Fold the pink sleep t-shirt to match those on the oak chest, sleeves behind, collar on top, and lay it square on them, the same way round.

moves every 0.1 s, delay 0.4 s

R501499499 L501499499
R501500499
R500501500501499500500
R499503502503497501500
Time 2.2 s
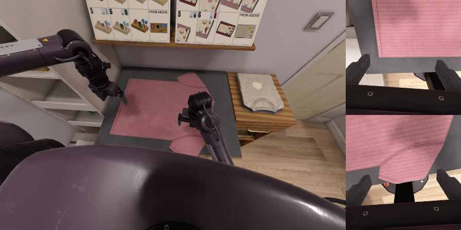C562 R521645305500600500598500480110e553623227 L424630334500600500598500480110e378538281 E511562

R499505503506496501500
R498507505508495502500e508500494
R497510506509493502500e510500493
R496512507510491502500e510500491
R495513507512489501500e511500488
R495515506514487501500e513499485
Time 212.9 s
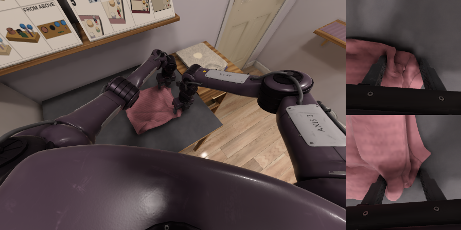C563 R507664338484599498588515545056e567562293 L482663386478597511590516541056e455583309 E511562

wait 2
R500501499
R500501499500500500495 L499501497500500500494
R499501498500500501500 L499501497500500501500
R498501497499500502493 L498501496500500502493
R497501497 L497502496500500502504
R496501496499500502500 L496501496500500502493
R496501497499500503493 L495501495500500503500
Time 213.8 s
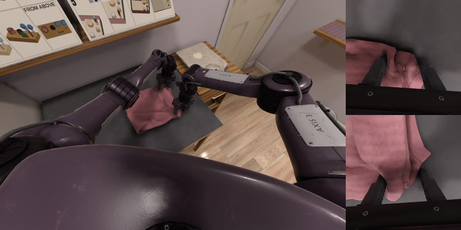C563 R507664338484599498588516545056e567563293 L482663386478597511590516541056e455583309 E511562

R496501497498500503500 L495502495500500503500
R497501497498500503493 L495502495500500504504
R495501496499500503500 L494502495500501504504
R496501497499500503493 L494502495499501504504
R495501496498500504500 L493503495499500505500
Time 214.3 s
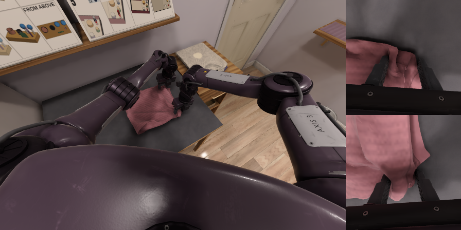C563 R506664337480598496587519545043e568563293 L481663385474596512589519540050e455583309 E511562

R497501497498500505495 L492503494499500506504
R496501497497499505500 L492502494498500506504
R497501497498500504494 L492502494498500506500
R495501497498500504500 L492502494498500506500
R496501497499500502494 L491503494499500504500
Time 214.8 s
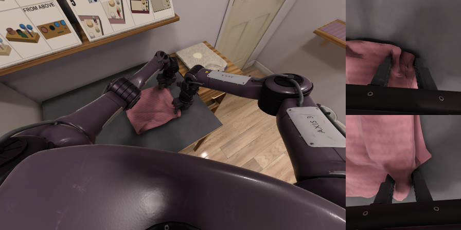C563 R504664336475596493586526544025e568564293 L480663385468594513588525540038e455583309 E511562

R496502497 L492502495500501502504
R497502497500500500494 L492502495500500502500
R497501497 L495501496500500501504
hold
R499502498 L498501498500500500504
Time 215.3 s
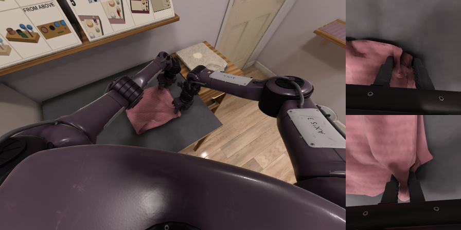C563 R503664336469595491584532543015e570566292 L478663384461591512587532539027e457583308 E511562

L498502498
R499502498499500500496 L498502497500500500504
R499502498499500500509 L498501497
R500503498500500500497 L498502498500499499504
hold
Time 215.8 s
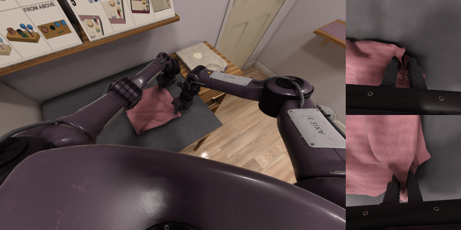C563 R503664336469595491584532543011e570566292 L477663384460591512586533539017e457583309 E511562

R500502498 L499502498500500500504
R499502498500500499504 L499501498
R499502498500500499504
R501503499500500500504 L499502498500500499504
R501503499
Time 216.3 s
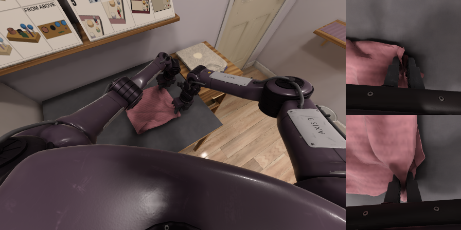C563 R503664336468594490584533543011e570566292 L477663384460591512586533539012e458583309 E511562

R500502498500500499504
R500502498500500499500
hold
R501503499499500500504
hold
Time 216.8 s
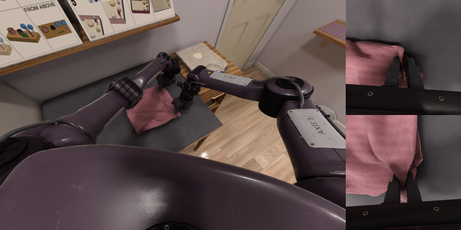C563 R502664336468594490584533543009e570566292 L477663384460591512586533538011e458583309 E511562

R501502498500500499500
hold
hold
hold
hold
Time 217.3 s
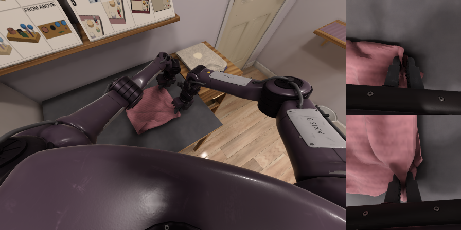C563 R502664336468594490584533543008e570566292 L477663384460591512586533538011e458583309 E511562

L499501498501500499500
R501501499501500499500
R500499498502500498500 L499500498501499498500
R500497498502500498500 L499497498502499497500
R500495498502500498500 L498496498502500497500
R500493498502501497500 L498494497501500497500
R499491498503501497500 L498491496501499497504
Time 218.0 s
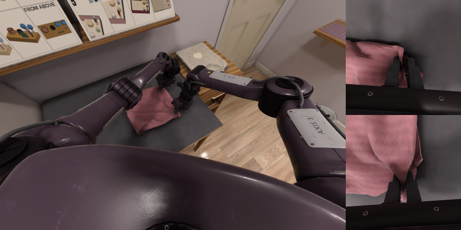C563 R502663336469595491584532544008e570566292 L477663384460591512586532539011e456583309 E511562

R499489498503500498504 L498490496502499497500
R499488497503500497500 L498489496502500495500
R497486497503500495500 L497487497503501494500
R495484496503500494500 L495484496503501494500
R494483496503500493500 L495482495503501494500
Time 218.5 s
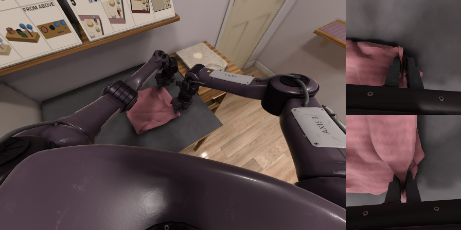C563 R502660335473596495586526544007e572563292 L476659383465593514588526540010e451587307 E511562

R495483495503500493500 L495481495502501494500e494511492
R495482496503500494500 L495482495502501494500e498512491
R496485496502500496500 L496485496502501496500e500509493
R497490497501500497500 L498489497501501498500e502506495
R499495498 L499494497e501501499
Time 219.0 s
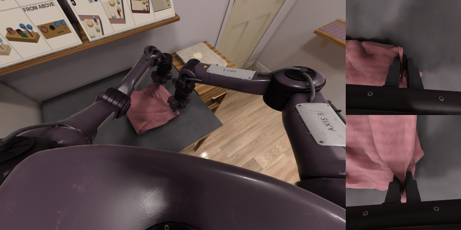C563 R500653334482598500588516545007e570559293 L474653382475595520590515540010e445592304 E511562

R500498499
hold
hold
L501497498
hold
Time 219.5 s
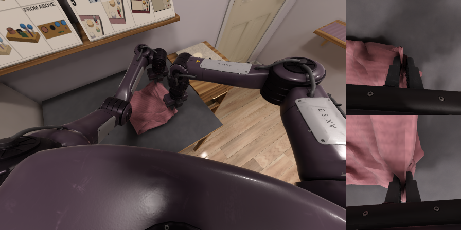C563 R498646333489599503589508546007e566554295 L472646381482596522592508539010e445597300 E511562

R501497498 L501496498
R501492498e500491500 L501491498e497491501
R501484499e499483500 L501483498e497482501
R501477499e499478500 L501476497e498476502
R500473498e500476500 L500472497e500476503
R501473498501500500500e500476500 L501472497e501476503
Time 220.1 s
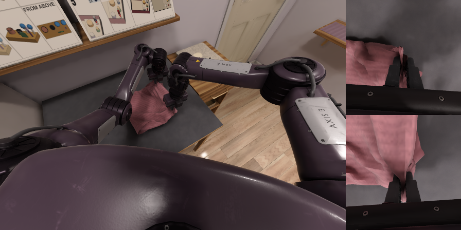C563 R498646332489599503589508546007e566553294 L472646381482596522592509539010e446596300 E511562

R501476498e500478500 L501475498e499476503
R501478499e499480500 L500476498e498476503
R501479499e498480500 L500477498e497476503
R501479499e498480500 L501478498e496476502
R501482498e498481500 L500482497e493476502
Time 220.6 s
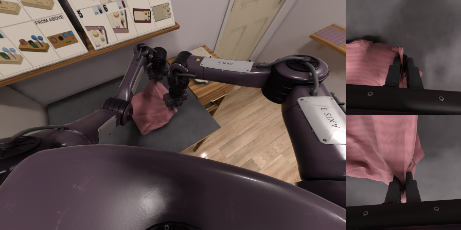C563 R498645332489599504589508546007e566553295 L472645381482596522592508539010e447598299 E511562

R501490498e497488500 L500489497e493483502
Le495493503
L501498498501500499500
hold
hold
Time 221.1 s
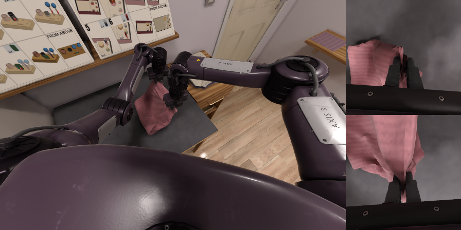C563 R498646332489599504589508546007e566554294 L472646381482596522592509539010e445597299 E511562

hold
hold
hold
Le501503497
Le502509491
Le501510490
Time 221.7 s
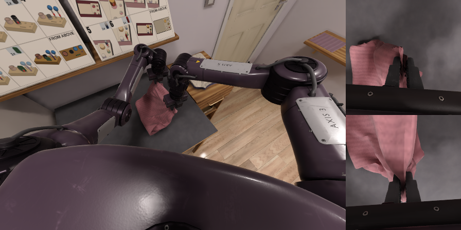C563 R498646332489599504589508546007e566554294 L472646381483596523592507539010e445598299 E511562

Le499509491
Le498508492
Le497506492
Le497505493
Le497504495
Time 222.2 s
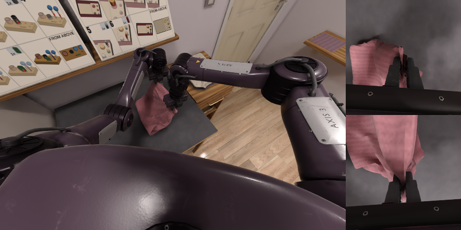C563 R498646332489599504589508546007e566554294 L472646381483596522592508539010e446602295 E511562

Le497504496
Le498503496
hold
Le498501499
hold
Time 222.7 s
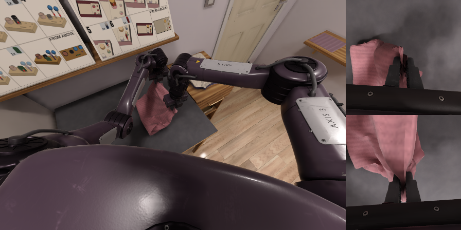C563 R498646332489599504589508546007e566554294 L472646381483596523592507539010e445607289 E511562

hold
Le500499501
R501495498500500499500 L501496498500499499500
R501492497501499498500 L501492496500499498500
R501488495502499496500 L501488494501499496500
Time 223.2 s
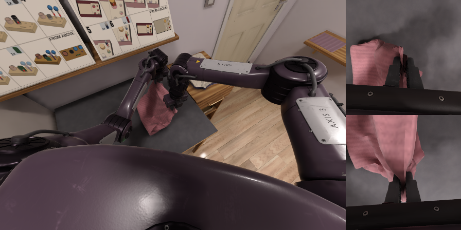C563 R498646332489599504589508546007e566554294 L472646381483596523592508539010e444609287 E511562

R502485494502499495500 L501485493501498495500
R502480495503498494500e490480502 L500481493501497493500e504502497
R504478495504497492500e488472502 L501478492501497492504
R505477495504497491500e484470500 L500478491502496491500e507503495
R504478495504497491500e482471499 L499477493502495491500
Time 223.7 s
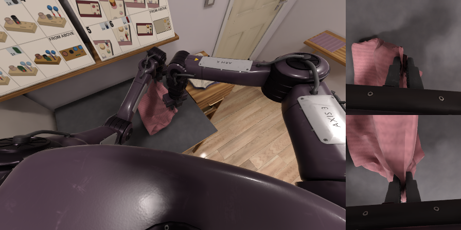C563 R498642331494600506588503547007e565551295 L472642379487596523591502541010e445610285 E511562

R505478496504496491500e482471497 L498478493502496491500
R505476498504496491500e482469495 L499476494503496491500
R505478499504496491500e481470493 L498479493503495491500
R505478499505496492500e481472492 L498478494503495491500
R505478500505496492500e482472490 L498478495503495490500
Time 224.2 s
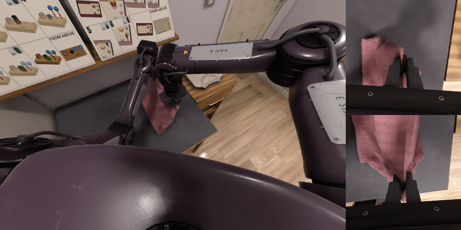C563 R500630330509599514584485552007e557535295 L472630376502597526587485547010e448613281 E511562

R506479501505495491500e481475489 L498478497503494491500
R507479504505494491500e485480490 L499479498504494491500
R509478506506494492500e489484492 L500478499504494491500
R511478508506494492500e490482490 L502478500504493491500
R514479510506493492500e490479487 L504478501505492491500
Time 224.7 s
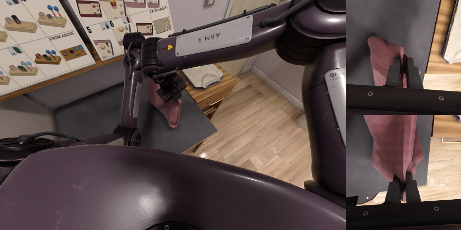C563 R502619330522595522577469556007e549521291 L470619374516594531579469553010e453613278 E511562

R515479512507493492500e494482488 L504478502506492491500
R516479512507492492500e498486491 L505479502506492491500
R518479513507492492500e502488492 L506480502506492492500
R519481514507492493500e505489493 L508480502506491492500
R519482514508492493500e506490493 L509482502507491492500
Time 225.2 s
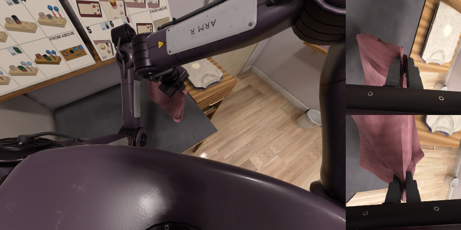C563 R508607336533587537562450560007e543508284 L471607375527586543563450559010e460612278 E511562

R519483514508492494500 L509483501507492493500
R519485513507491494500e514494497 L510484499507493493500e499502497
R520486511507491494500 L511486498507492494500e496502497
R521487510508492495500 L512488497507492495500e497503494
R522488510508492496500 L513488496507492495500
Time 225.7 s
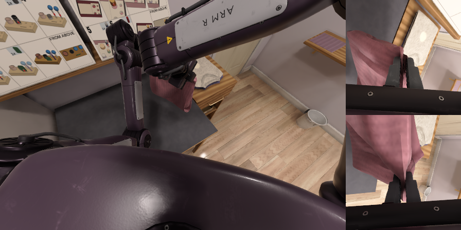C563 R518597344537576554545435561007e546501279 L475597376532576557545435561010e464612276 E511562

R523489510507491496500 L515488494507492495500
R525489509507491496500 L517488493507493495500
R526489508508491496500 L519489493507493495500
R527490508508491497500e532499494 L521490493507492496500
R527492508507491498500e545507496 L522491492507492496500
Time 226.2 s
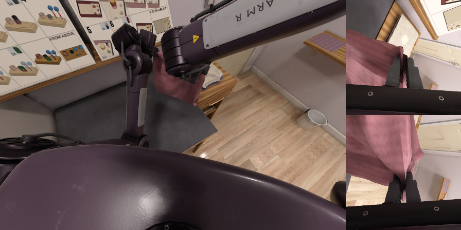C563 R528591351534566568530424558007e552498277 L480591376530566569530425558009e461615273 E511562

R526493508507491498500e552514496 L522491491507492497500
R524494507506492498500e548515494 L521493492506493497500
R521495505505494498500e541515492 L516495493505495498500
R515496502504495498500e532513492 L513496493503496498500
R510497501503497499500e522510494 L508497494502497499500
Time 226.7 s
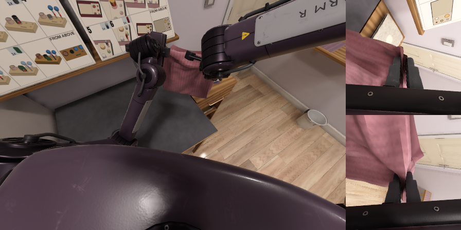C563 R544586357523553582515415550007e575498273 L492586372522553582515415550009e443615277 E511562

R505498500502498500500
R500499499
L500498498
hold
hold
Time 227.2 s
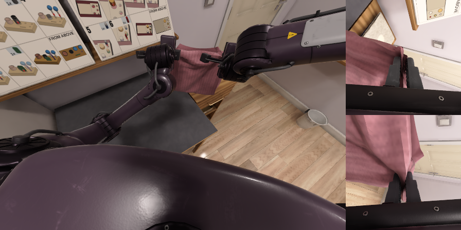C563 R551584359517547586509412546007e590503268 L498584370518548586510412547009e432608288 E511562

hold
R499499499
hold
R498499499
hold
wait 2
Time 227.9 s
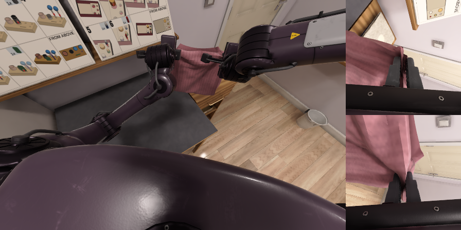C563 R551584359517547587509412546007e590503268 L498584370518548586510412547009e432608288 E511562

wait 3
B501498501
B502492504
B504483509
L503499498501499500500 B506474515
B509466519
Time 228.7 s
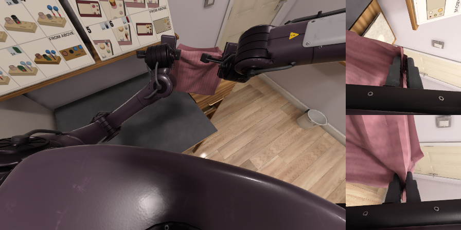C563 R551584359517547587509412546007e590503268 L498584370518548586510412547009e432608288 E511562

B511459523
R503499499 B512453526
B513447530
B515443532
B516441534
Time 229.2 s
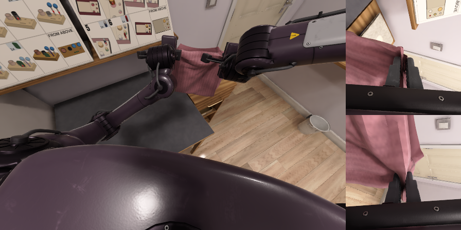C563 R551584359517547587509412546007e591503268 L499584370517547586509412546009e433607289 E511562

B516440534
B516440534
B516441533
B515443532
B514446531
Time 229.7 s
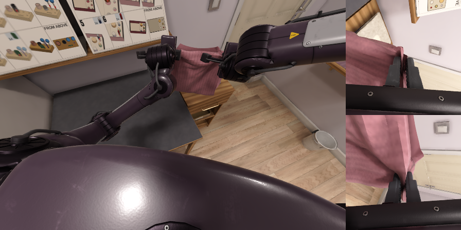C562 R551584359517547587509412546007e588503267 L498584370517547586509412546009e429607289 E511562

B513452528
B511458524
B509465520
B507472516
L497498498500500499500 B505480511
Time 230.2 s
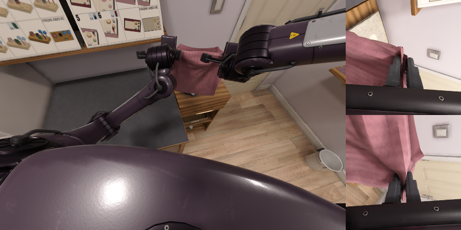C563 R551584359517547587510412546007e587503267 L498584370517547586510412546009e429607289 E511562

B503489506
B501495503
B501492505
L498499498 B504482512
B507472519
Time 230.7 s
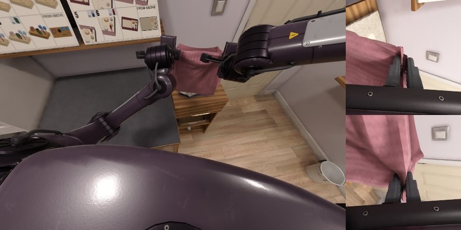C563 R550584359517547587510412546007e589503268 L497584370518547586509412546009e431608288 E511562

B509462524
B511454529
R504500498500500500500 B513448533
B514445536
B514443538
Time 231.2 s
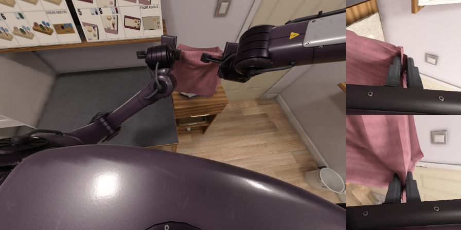C563 R552584359517547587509412546007e593503268 L499584370518547586509412546009e434608288 E511562

B514442538
B514443537
B513447535
R500499499 B512452532
B511458527
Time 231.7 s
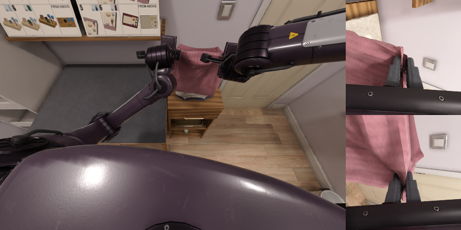C563 R551584359517547586509412546007e590503269 L498584370518547586509412546009e432608288 E511562

B508465522
B506475517
B503485511
hold
hold
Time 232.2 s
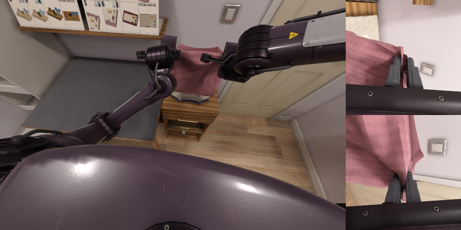C563 R551584359517547586510412546007e587503268 L498584370517547586509412546009e429608288 E511562

hold
hold
hold
hold
hold
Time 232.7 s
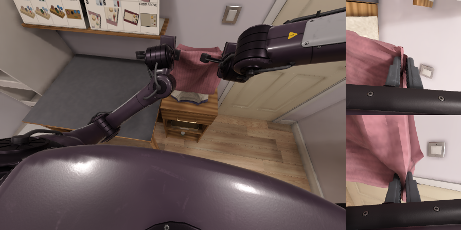C563 R551584359517547587509412546007e590503269 L498584370518547586509412546009e432608288 E511562

hold
hold
L499499498
E494496
E477485
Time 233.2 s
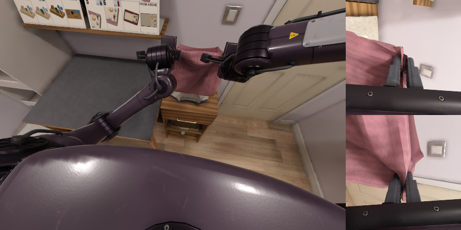C563 R551584359517547586509412546007e590503268 L498584370518547586509412546009e432608288 E511562

E458472
E453469
E466477
hold
hold
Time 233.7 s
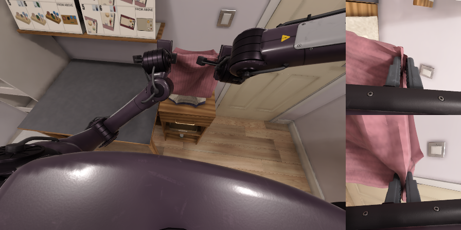C561 R544585361513547587507412547007e588504273 L491585369513547587507412547009e429609284 E508560

hold
hold
hold
hold
hold
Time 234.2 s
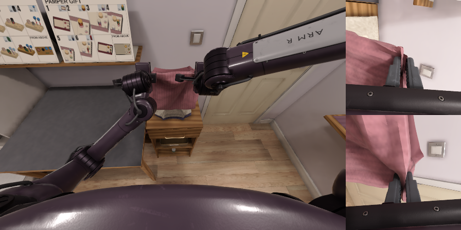C555 R524587365500547588500412547007e581506284 L470587365500547588500412547009e422611271 E500554

hold
hold
hold
B502499500
B509497501
B519494503
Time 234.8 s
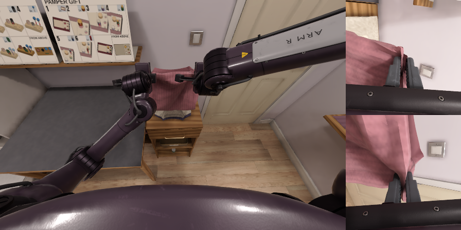C555 R524587365500547588500412547007e580506284 L470587365500547588500412547009e422611271 E500554

B528492504
B535489505
B540487506
B542487506
B540488506
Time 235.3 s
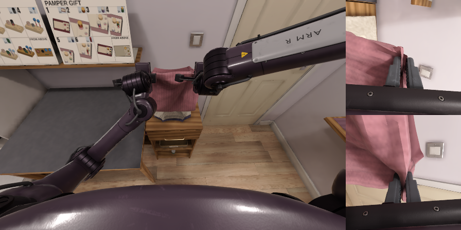C555 R524587366500547588500412547007e581506285 L470587366500547588500412547009e422611272 E500554

B536489505
B529491504
B520494503
R499498496 B510497502
hold
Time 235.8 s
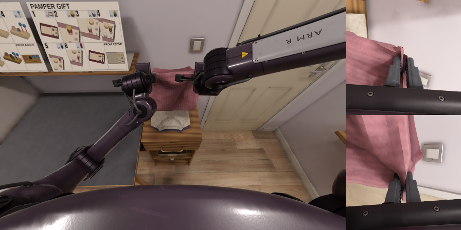C555 R524587365500547588500412547007e580506283 L470588365500547588500412547009e421610270 E500554

hold
hold
hold
hold
hold
